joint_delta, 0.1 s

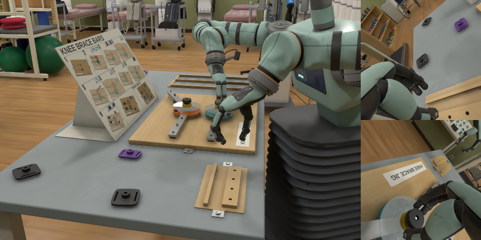R joints 95 60 -65 127 104 -66 30, 425 -24 70, 0 -2 -100, 21 98 -2, 32, tips 12 17 104, 21 62 105, 5 62 105. L joints 102 108 -80 122 99 -66 63, 520 360 124, 0 0 -100, -100 0 0, 31, tips 13 -18 104, 20 -61 105, 5 -62 105. Torso joints 119. Base. Camera 759 996 432, -18 -91 -37, -98 20 -1

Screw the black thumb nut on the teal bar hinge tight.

R473461533403712444157501t500500500i500500500m500500500 L500500500500500500500499t500499500i500501500m500500500 B500500500
